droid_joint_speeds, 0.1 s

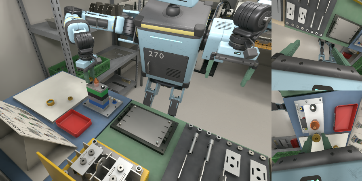R joints 134 65 -113 122 -83 84 143, 402 -311 174, 0 0 -100, 100 2 0, 33. L joints 5 133 33 118 132 -80 43, 371 290 343, 0 0 -100, 0 -100 0, 110. Torso joints 457. Base. Camera 950 191 648, -73 -31 -61, -42 91 3

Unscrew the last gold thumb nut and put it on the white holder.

[-0.03, 0.00, 0.02, 0.00, -0.01, 0.01, -0.26, 1.00, 0.00, 0.00, 0.00, 0.00, 0.00, 0.00, 0.00, 0.00, 0.000, 0.000, 0.000, 0.00]
